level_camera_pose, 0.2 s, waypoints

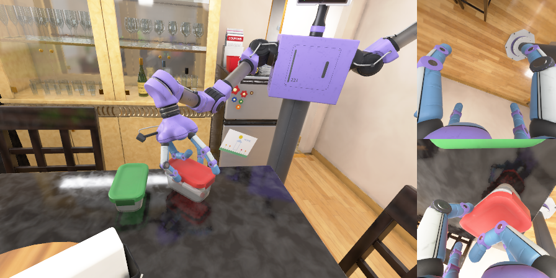R -37 409 540, 34 90 -26, 57 2 82, 92, tips 0 -52 179, -26 0 114, 1 59 180, -110 0 179. L 836 202 625, 0 100 0, -98 0 21, 195, tips 0 110 179, 110 0 179, 0 -110 179, -110 0 179. Camera 494, 3 48 88, 100 -7 0
R491602385534590474557502582092t500500500i500500500m500500500r500500500 L709551406500600500402500521195t500500500i500500500m500500500r500500500

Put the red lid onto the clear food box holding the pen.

R491604385532590471557506582077t500515495m500480496
